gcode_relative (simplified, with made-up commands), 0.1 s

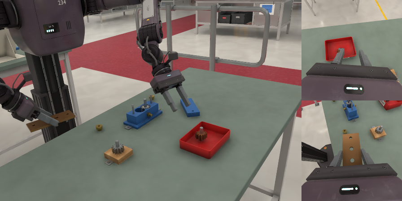R 411 -232 138, 11 68 -73, 99 -16 0, 58. L 709 95 150, 70 -12 -71, -17 -99 0, 47. Base. Camera 1230 -542 552, -66 63 -42, 71 70 -6

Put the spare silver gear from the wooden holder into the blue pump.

T1 G91 G1 X0.0 Y0.0 Z0.0 A0.0 B0.0 C0.0 S47.8
T2 G91 G1 X-13.0 Y-19.0 Z0.4 A0.0 B0.0 C-1.1 S60.1
